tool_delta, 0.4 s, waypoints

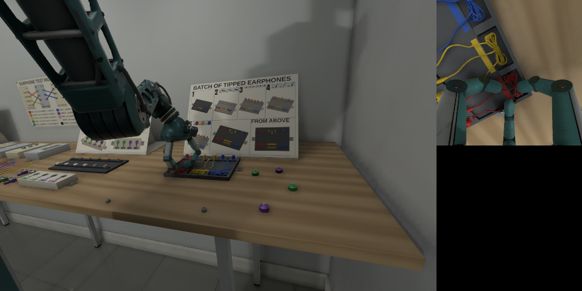R -148 241 569, -4 99 -15, -96 -8 -26, 32, tips 0 -23 136, 20 12 137, -23 13 138. Base. Camera 255, -3 30 95, 100 10 0

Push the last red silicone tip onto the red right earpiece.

R500500497499500501497t500501500i499499500m504498499 B500500499
